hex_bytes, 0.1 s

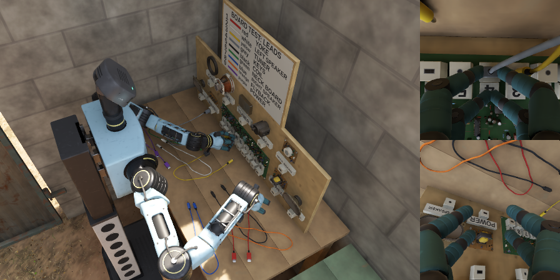R 167 1119 679, 25 88 40, -85 0 53, 40, tips 18 -28 131, 19 28 131, -19 28 131, -19 -28 131. L 101 1240 1098, 78 44 44, -49 0 87, 10, tips 19 13 130, 19 -13 130, -19 -3 130, -19 6 130. Base. Camera 1318, 0 75 66, 100 0 0

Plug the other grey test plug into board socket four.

7FD7FD804800800800A3E8008008008008008008008008008008008008027FF7F6800800800FFF800800800800800800800800800800800800800800800
